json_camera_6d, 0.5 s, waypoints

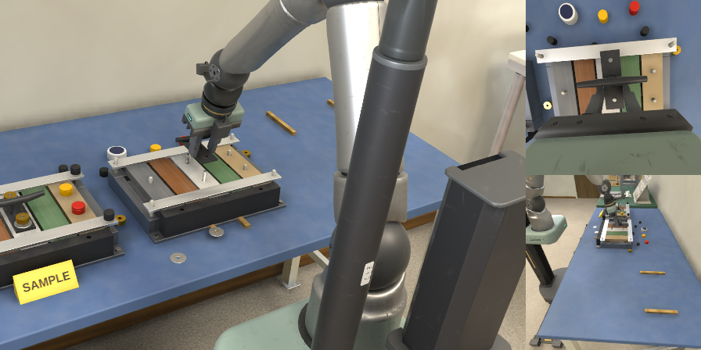R -125 -56 1416, -29 63 72, 83 -21 52, 34. Base. Camera 1592, 11 -85 -52
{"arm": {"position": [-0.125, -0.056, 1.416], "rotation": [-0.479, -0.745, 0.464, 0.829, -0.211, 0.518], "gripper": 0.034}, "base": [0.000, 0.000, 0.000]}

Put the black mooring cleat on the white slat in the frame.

{"arm": {"position": [-0.126, -0.036, 1.400], "rotation": [-0.481, -0.742, 0.467, 0.829, -0.211, 0.519], "gripper": 0.021}, "base": [0.000, 0.000, 0.000]}
